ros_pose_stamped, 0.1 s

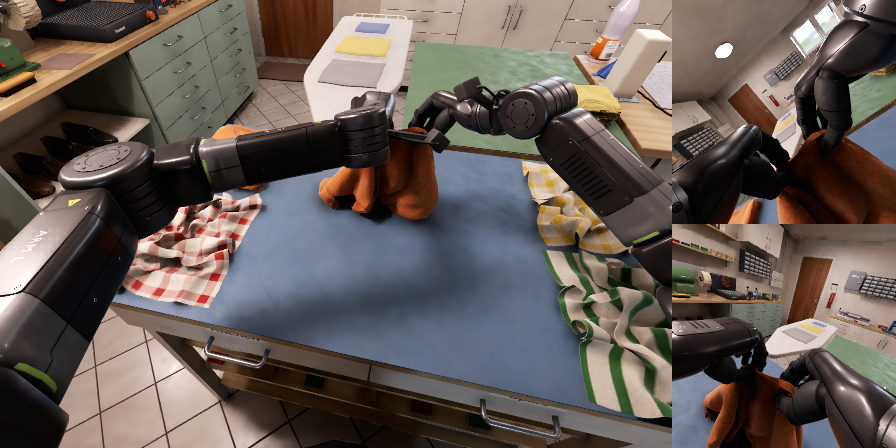R 648 -59 1049, 12 50 -86, 93 25 28, 3, tips 16 41 122, 21 59 125, 4 60 124, -13 57 122, -28 58 110. L 655 9 1048, 53 -3 -85, -85 5 -53, 0, tips 14 -42 123, 21 -56 125, 5 -57 126, -13 -52 122, -28 -54 109. Base. Head 9 46. Camera 89 11 1396, 67 11 -74, 15 -99 -1
right_pose: {position: {x: 0.6478, y: -0.0589, z: 1.0493}, orientation: {x: -0.558, y: -0.785, z: -0.249, w: 0.100}}
right_gripper: {position: 0.0033}
right_thumb: {thumb_x: 0.0163, thumb_y: 0.0415, thumb_z: 0.1218}
right_index: {index_x: 0.0210, index_y: 0.0591, index_z: 0.1246}
right_middle: {middle_x: 0.0038, middle_y: 0.0604, middle_z: 0.1240}
right_ring: {ring_x: -0.0129, ring_y: 0.0566, ring_z: 0.1218}
right_little: {little_x: -0.0279, little_y: 0.0581, little_z: 0.1096}
left_pose: {position: {x: 0.6546, y: 0.0086, z: 1.0475}, orientation: {x: -0.662, y: 0.698, z: -0.199, w: 0.188}}
left_gripper: {position: 0.0000}
left_thumb: {thumb_x: 0.0142, thumb_y: -0.0417, thumb_z: 0.1229}
left_index: {index_x: 0.0212, index_y: -0.0562, index_z: 0.1251}
left_middle: {middle_x: 0.0045, middle_y: -0.0569, middle_z: 0.1256}
left_ring: {ring_x: -0.0129, ring_y: -0.0515, ring_z: 0.1220}
left_little: {little_x: -0.0276, little_y: -0.0535, little_z: 0.1094}
base: {forward: 0.0000, left: 0.0000, turn_left: 0.000}
head: {pan: 0.151, tilt: 0.798}

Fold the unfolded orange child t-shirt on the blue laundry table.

right_pose: {position: {x: 0.6333, y: -0.0640, z: 1.0298}, orientation: {x: -0.555, y: -0.789, z: -0.246, w: 0.100}}
right_gripper: {position: 0.0000}
right_thumb: {thumb_x: 0.0163, thumb_y: 0.0472, thumb_z: 0.1198}
right_index: {index_x: 0.0202, index_y: 0.0546, index_z: 0.1232}
right_middle: {middle_x: 0.0038, middle_y: 0.0590, middle_z: 0.1234}
right_ring: {ring_x: -0.0128, ring_y: 0.0566, ring_z: 0.1217}
right_little: {little_x: -0.0278, little_y: 0.0589, little_z: 0.1096}
left_pose: {position: {x: 0.6402, y: 0.0034, z: 1.0277}, orientation: {x: -0.660, y: 0.700, z: -0.199, w: 0.187}}
left_gripper: {position: 0.0005}
left_thumb: {thumb_x: 0.0167, thumb_y: -0.0508, thumb_z: 0.1196}
left_index: {index_x: 0.0207, index_y: -0.0494, index_z: 0.1227}
left_middle: {middle_x: 0.0046, middle_y: -0.0532, middle_z: 0.1236}
left_ring: {ring_x: -0.0128, ring_y: -0.0521, ring_z: 0.1219}
head: {pan: 0.148, tilt: 0.798}
